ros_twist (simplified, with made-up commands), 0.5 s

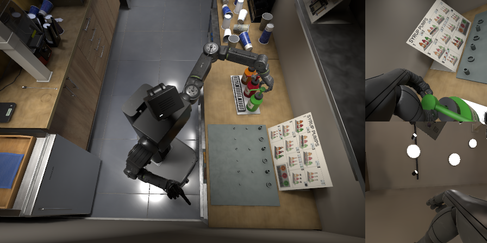R 352 -244 372, 80 -18 57, -57 3 82, 81, tips 13 -10 103, 18 89 104, 3 90 105, -11 90 102, -24 88 86. L 382 587 246, -3 -1 -100, -100 -4 3, 25, tips 11 -19 104, 20 -54 105, 6 -57 105, -9 -36 47, -18 -35 42. Base. Camera 381 -273 1275, -25 33 -91, 81 58 -1

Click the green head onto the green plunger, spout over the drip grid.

right_twist: {linear: {x: -0.001, y: -0.002, z: 0.000}, angular: {x: 0.00, y: 0.00, z: 0.00}}
right_gripper: {position: 0.081}
right_thumb: {thumb_x: 0.000, thumb_y: 0.000, thumb_z: 0.000}
right_index: {index_x: 0.000, index_y: 0.000, index_z: 0.000}
right_middle: {middle_x: 0.000, middle_y: 0.000, middle_z: 0.000}
right_ring: {ring_x: 0.000, ring_y: 0.000, ring_z: 0.000}
right_little: {little_x: 0.000, little_y: 0.000, little_z: 0.000}
left_twist: {linear: {x: -0.001, y: -0.002, z: -0.029}, angular: {x: 0.00, y: 0.00, z: 0.00}}
left_gripper: {position: 0.009}
left_thumb: {thumb_x: 0.005, thumb_y: -0.014, thumb_z: -0.008}
left_index: {index_x: -0.001, index_y: 0.007, index_z: -0.003}
left_middle: {middle_x: -0.001, middle_y: 0.005, middle_z: -0.002}
left_ring: {ring_x: 0.000, ring_y: 0.000, ring_z: 0.000}
left_little: {little_x: 0.000, little_y: 0.000, little_z: 0.000}
cmd_vel: {linear: {x: 0.000, y: 0.000}, angular: {z: 0.000}}
